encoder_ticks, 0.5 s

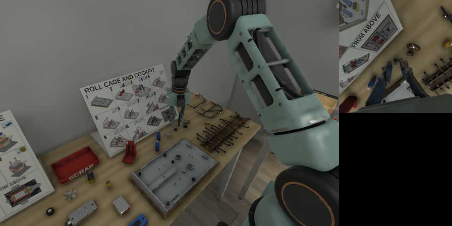R joints 19 49 -6 86 6 46 3, 548 -217 46, -1 1 -100, -50 -87 0, 25. Torso joints 343. Base. Camera 99 294 596, 57 -58 -59, -69 -72 4
2265,2605,1985,3029,2118,2570,2079,25,343,0,0,2048

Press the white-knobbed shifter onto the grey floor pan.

2267,2634,1988,3028,2121,2540,2077,25,343,0,0,2048
